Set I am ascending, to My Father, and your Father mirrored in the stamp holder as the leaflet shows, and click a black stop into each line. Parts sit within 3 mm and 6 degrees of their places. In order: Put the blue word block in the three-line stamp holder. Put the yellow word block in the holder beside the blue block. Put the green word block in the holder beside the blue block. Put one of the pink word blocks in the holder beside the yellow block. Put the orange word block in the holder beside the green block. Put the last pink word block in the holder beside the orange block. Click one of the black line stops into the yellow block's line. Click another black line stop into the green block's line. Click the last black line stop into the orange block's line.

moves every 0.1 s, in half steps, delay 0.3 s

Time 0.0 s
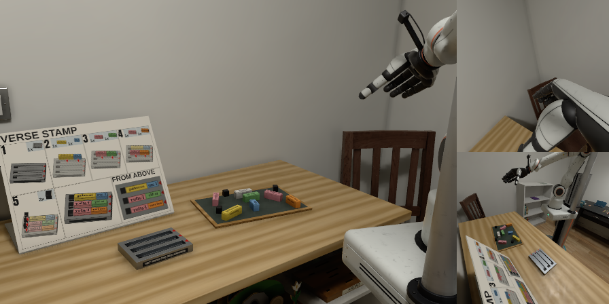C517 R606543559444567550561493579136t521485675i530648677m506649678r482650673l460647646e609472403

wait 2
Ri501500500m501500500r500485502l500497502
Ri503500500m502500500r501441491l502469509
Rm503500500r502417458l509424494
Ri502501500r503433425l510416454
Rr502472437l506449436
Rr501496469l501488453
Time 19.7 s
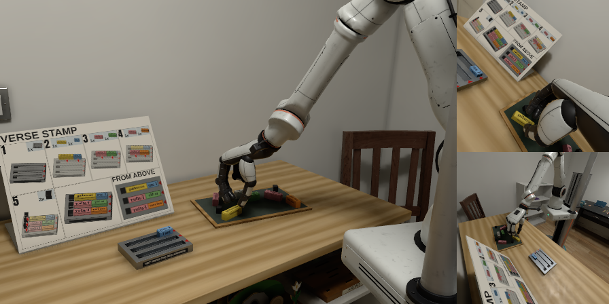C517 R507621534496600504424494565022t521545676i534588677m509588678r486557594l470555585e585477466

R502510500t500502500m500498500
R502504502t500504500i500497500m500495500
R500500502
Rt500504500m500497500
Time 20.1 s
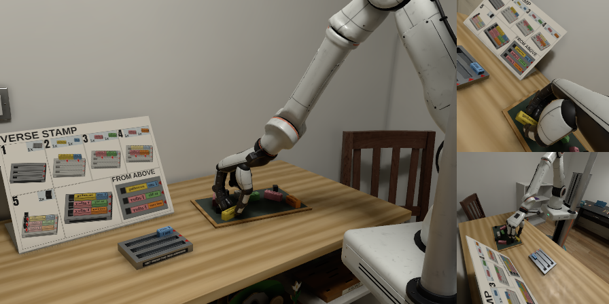C517 R506625533496600504424494565022t521545676i534588677m509588678r486557594l470555585e581480469

Rt500499500i500497501m500501500
Rt500501500i500501501m500499500
Rt501513496i499496498m500493497r500501497l500500498
Rt502525492i498491496m499488495r500500496l500500496
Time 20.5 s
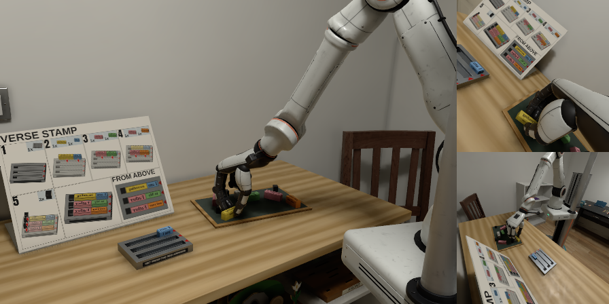C517 R506626534496600504424494564016t522548677i534586678m509584678r486557594l470555585e580480469

Rt502526491i498489496m499488495r500500496l501500496
R502496500t502523492m499488495r500500496l501501496
R502486500t502521493r500500496l501501496
R502474500t502520493m499489495r500500496
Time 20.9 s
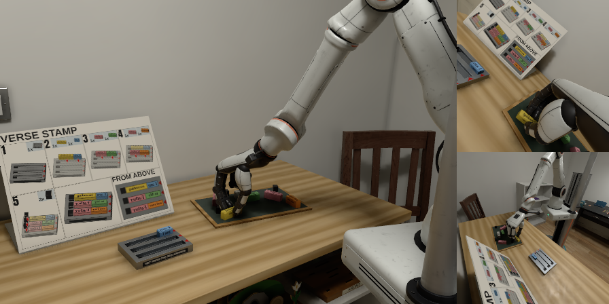C517 R506626534496600505424494564013t522550676i533585677m509583678r486557591l470556582e580480469

R504460499t501519493i499491497r500501496l500501497
R501452496t501518494m500490496r500501496l500501497
R484448485504500507500r499501496l500501497
R467450470506500517500i499492498r499501497l500501497
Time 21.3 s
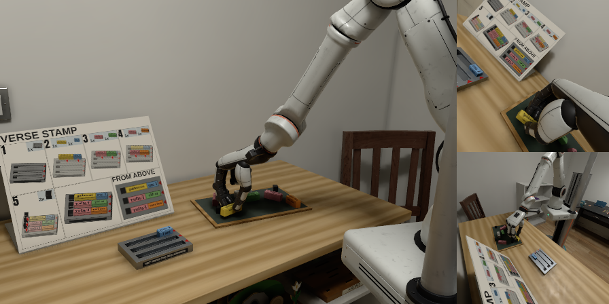C517 R506623534495600505424494564013t522550676i533585677m508583678r486557586l470557577e582479468

R452460457506500519500r499502498l500501498
R442470451506502519500t501517495m499490496r500502498l500501499
R435480449506504517500t501516495m499491496r500502499l500501499
R435486449505506515500t501515495i499493498r500502499
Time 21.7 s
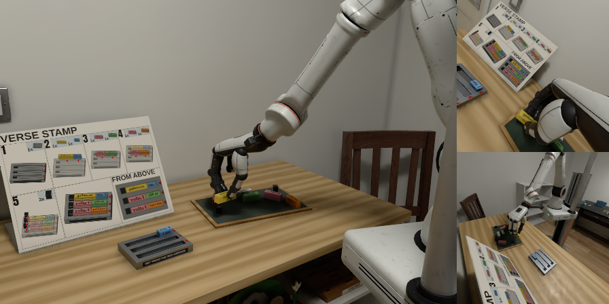C517 R500612530487599508425485564013t522550676i534585678m509583678r486558581l469558573e586475462

R435492445505508511500t501515495i499494498m499492496
R434494441504508507500t501514496
R434496441501510504500
R433500439498510502500m500492497
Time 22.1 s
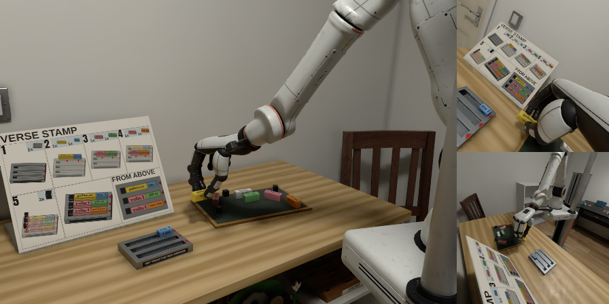C517 R485608520477596513430474566013t522550676i534585678m509583678r486561580l469559572e583475457

R433502439500508498500
R431508437499508496500
R438516442499508494500
R446524449500506492500
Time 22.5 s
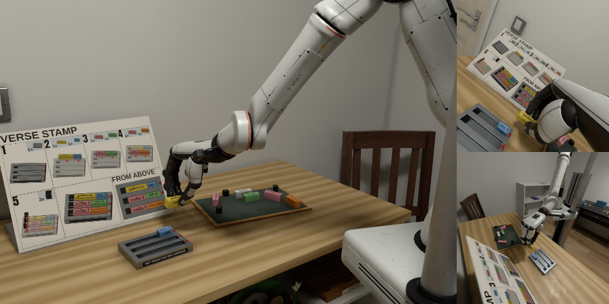C517 R467608505477596516436472571013t522549676i534584678m509583678r486561580l469559572e572478450

R456528459500504490500
R468528468498504490500
R479524478499504494500
R489518486499502496500t501514496i499495499m499493497
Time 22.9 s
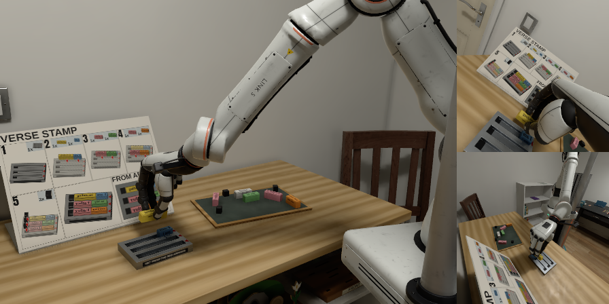C517 R456612495483597517438476574013t522549676i534584678m509583678r486561580l469559572e564483447

R496510493
hold
Rt501513496i499495498
R502498500t501512496
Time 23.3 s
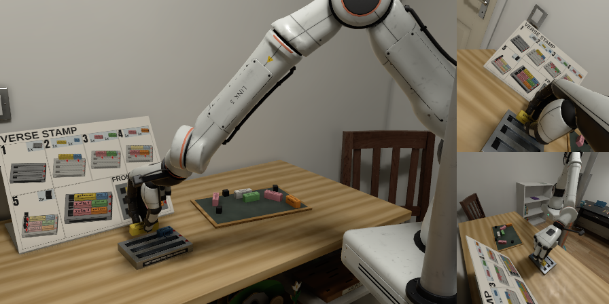C517 R452618491489598516438480576013t522550676i534585678m509583678r486561580l469559572e557488445

hold
Rt501513496
Rt501515495i499494498m500492496
Rt501516495m500491496
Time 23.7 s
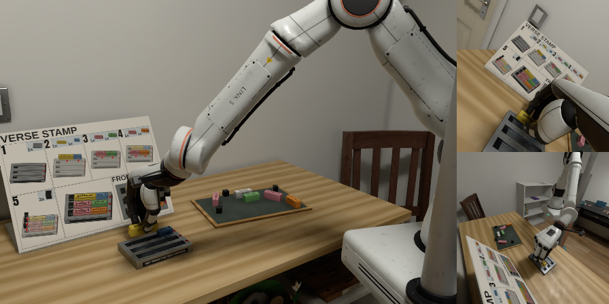C517 R452618491488598516438480576013t522549676i533585678m509583678r486561580l469559572e556488445

hold
R504510499507496505500t501517495i499493498
R505524497516492509500
R507526494519492510500
R505518495517496511500
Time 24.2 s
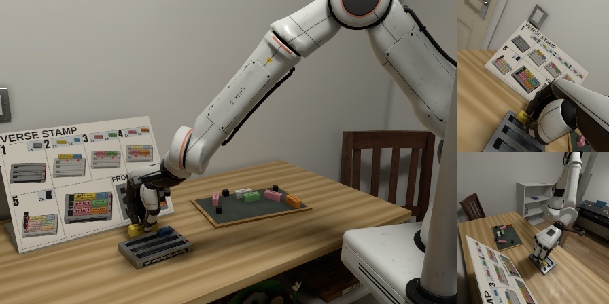C517 R452618491488598516438480576013t522550676i533585678m509583678r486561580l469559572e556488445

R505510497t501515495i499494498
R503506497503500503500
R505502497500500500500
R507500496498500498500
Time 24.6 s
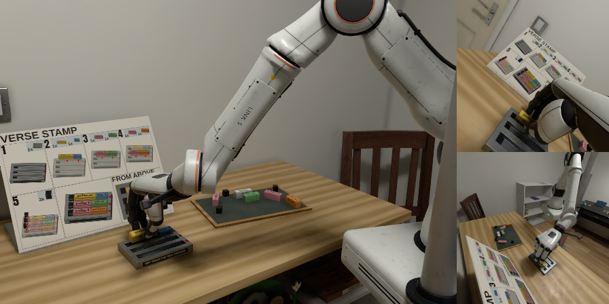C517 R452623491481594528436467570013t522550676i533585678m509583678r486561580l469559572e553491444

R504498501490500492500
R499498506482500485500
R496500509480500486500
R497500507486500491500
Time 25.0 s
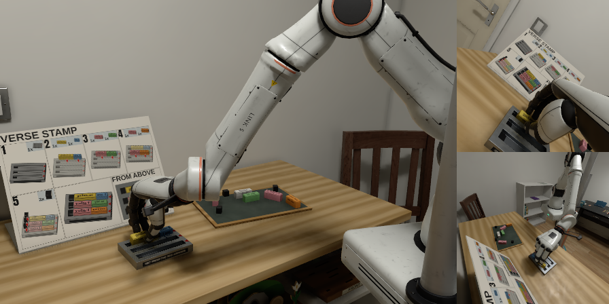C517 R453624490480594528437466569013t522550676i533585678m509583678r486561580l469559572e552491444

R501500506488500492500
R502498508490500492500
R501498506493500495500
hold
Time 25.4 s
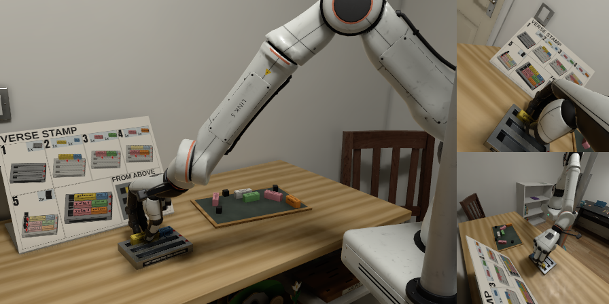C517 R452625491489598516434481573013t522550676i534585678m509583678r486561580l469559572e554491447

hold
Rt500513496i499495498m499493497
Rt500506499i500498500m500497499
Rt500499500i500501500m500501500
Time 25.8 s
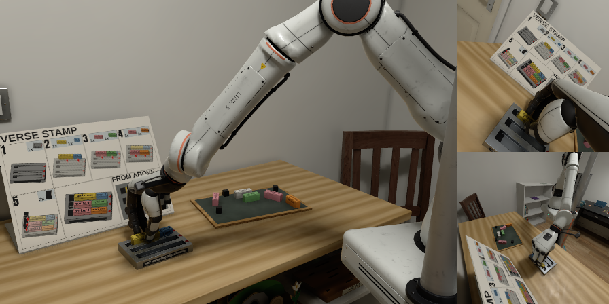C517 R452625492493599511434487574013t522550676i534585678m509583678r486561580l469559572e554491448

Rt500499500i500501500
Rt500499500i500502500m500502500
Rt500498500i500502500m500502500
Ri500502500m500502500
Rt500498500i500501500m500503500r500499502l500499502
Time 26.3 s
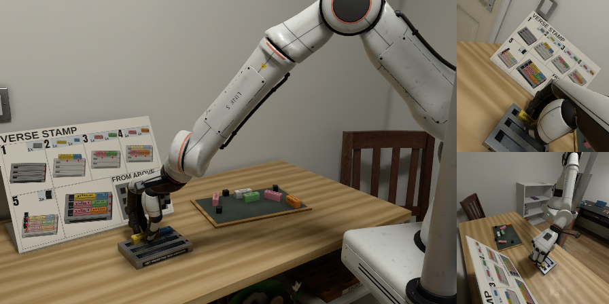C517 R453625492493599511434487574017t522548677i534586678m509584678r486561580l469559572e554491448

Rr500499506l501497508
Rr500498505l501498505
Rt500499500r500498509l502497505
R500496500l501498504
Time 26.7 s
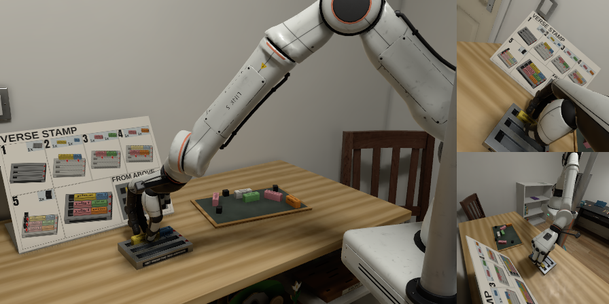C517 R453625492493599511434487574021t522546677i534589678m509587678r486561580l469559573e554491448

R500492500r500499507l501498504
R504482501495506507500r500500503
R507474505490514519500r500500502l500500502
R503478512491512516500l500501502
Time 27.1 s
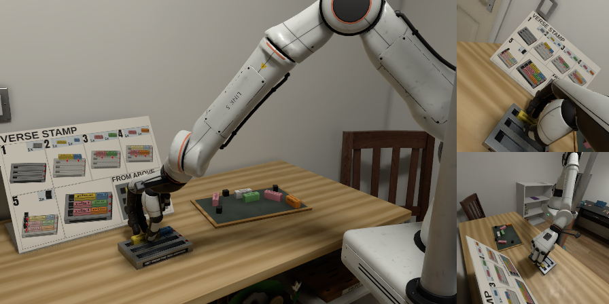C517 R452625492493599511434487574022t522545676i534589678m509588678r486558590l470555580e554491448

R494490518
R488498519
R489502517
R494502511
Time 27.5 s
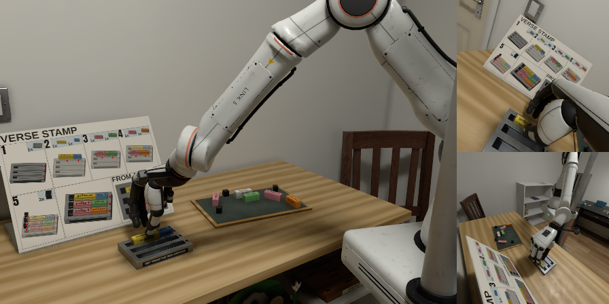C517 R452621493484599507440485579023t522545676i534589678m509588678r486558594l470555584e557488448

R497504507
R500504502
hold
Rt499500500
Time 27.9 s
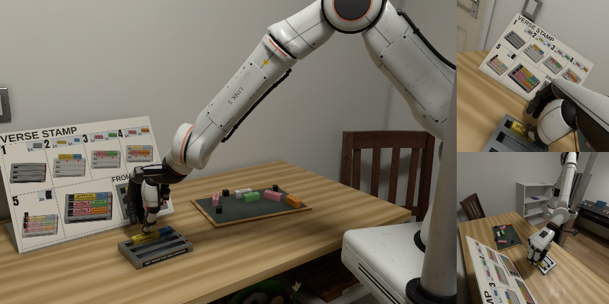C517 R450621497485599507440485579023t522545676i534589678m509588678r486558594l470555584e555490450

hold
R502498500
R502478500
R502454500
R502456500
hold
